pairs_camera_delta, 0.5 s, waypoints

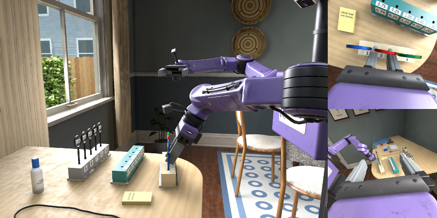R 35 -157 1111, -26 25 -93, -96 -4 26, 94. L 21 150 792, -48 86 17, 1 -18 98, 28. Camera 364, 0 -98 -19

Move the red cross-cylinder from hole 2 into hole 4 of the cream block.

R: position x=+0 y=+0 z=+0 | L: position x=+0 y=+0 z=+0 grip=-28
